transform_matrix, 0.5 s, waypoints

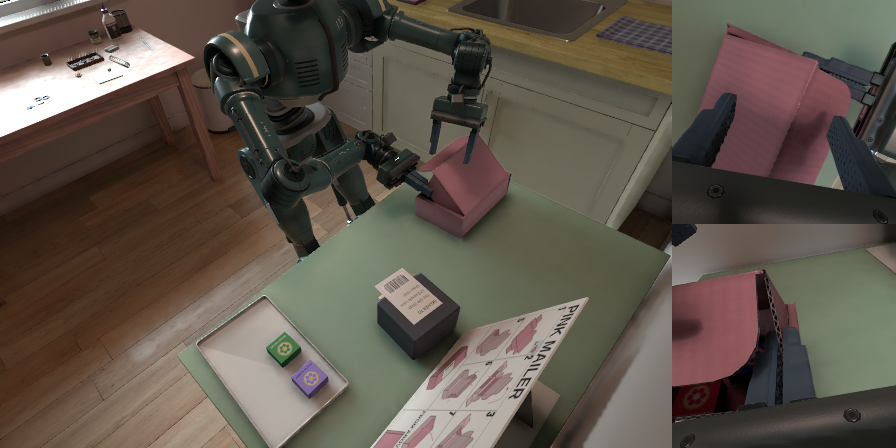R 485 -20 95, 98 3 -19, 4 -100 5, 2. L 495 34 176, 11 -31 -94, -98 -19 -5, 73. Base. Camera 915 -695 783, -53 46 -71, 70 71 -7
right matrix: 0.189 0.041 0.981 0.485 0.062 -0.998 0.030 -0.020 0.980 0.055 -0.191 0.095; gripper: 0.002
left matrix: 0.162 -0.981 0.110 0.495 -0.931 -0.188 -0.312 0.034 0.326 -0.052 -0.944 0.176; gripper: 0.073
base: 0.000 0.000 0.000

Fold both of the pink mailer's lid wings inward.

right matrix: 0.186 0.036 0.982 0.486 0.084 -0.996 0.021 -0.021 0.979 0.078 -0.189 0.094; gripper: 0.000
left matrix: -0.017 -0.997 -0.078 0.497 -0.979 0.032 -0.201 0.026 0.203 0.073 -0.976 0.150
